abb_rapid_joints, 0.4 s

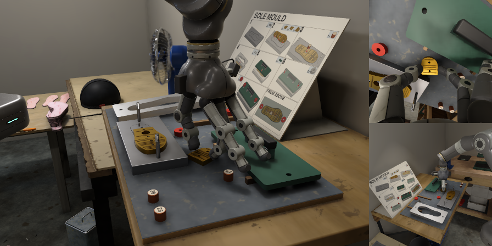R joints -17 34 -12 89 -11 68 14, 652 93 43, 0 0 -100, 87 -49 0, 35, tips 0 -30 176, 30 122 159, 0 28 178, -30 124 157. Torso joints 688. Base. Camera 821 -501 332, -31 88 -36, 95 32 -3
MoveAbsJ [-17.4,33.8,-11.8,88.8,-11.2,68.4,14.3], vmax, fine, tool0;
g_MoveTo 34.9;
Set_thumb [0.0,-30.3,175.6];
Set_index [30.3,122.2,159.2];
Set_middle [0.0,27.9,177.8];
Set_ring [-30.3,124.5,156.8];
Set_torso [688.4];
Set_base [0.0,0.0,0.0];

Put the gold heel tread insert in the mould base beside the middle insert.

g_MoveTo 22.0;
Set_thumb [0.0,-23.0,175.6];
Set_index [30.3,124.2,157.2];
Set_middle [0.0,21.0,177.7];
Set_ring [-30.3,124.5,156.7];
